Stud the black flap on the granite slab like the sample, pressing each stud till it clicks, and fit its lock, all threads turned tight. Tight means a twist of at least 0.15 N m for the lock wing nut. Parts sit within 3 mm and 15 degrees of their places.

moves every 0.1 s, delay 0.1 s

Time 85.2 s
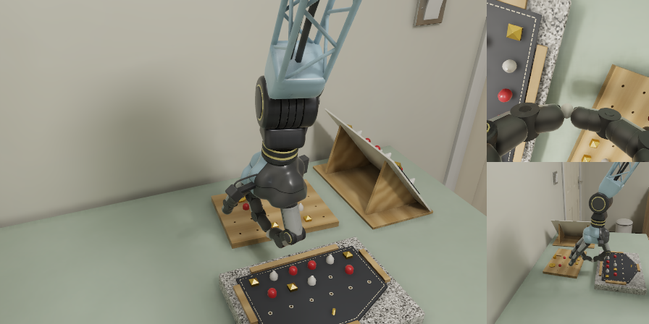C531 R512638417495599509446490583006t500484658i530599675m500513660r470598675e533476348

R498500440500510501500i500498500
R498501446500509500500
R498501453500508500500
R499502462500506500500
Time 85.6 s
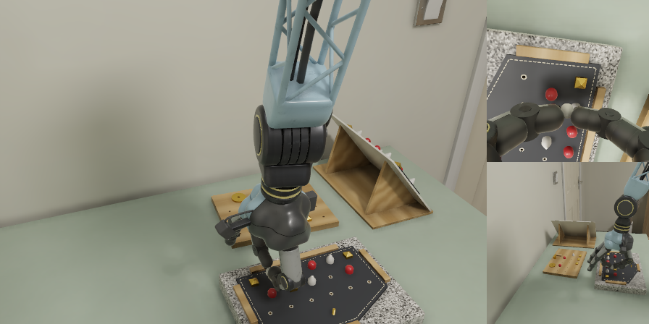C531 R511639393495599511458488590006t500484658i530595676m500513660r470597676e530467337

R500503470500505500500
R499504480
R499504488499502500500
R500503495
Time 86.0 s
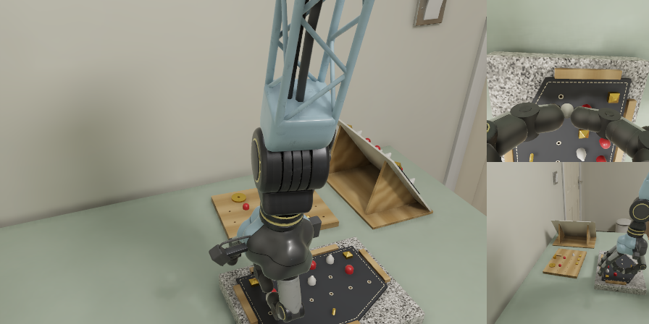C531 R511640382496599512464487592006t500484658i530595676m500513660r470597676e527464332

hold
hold
hold
R501505501t500509494m500486492
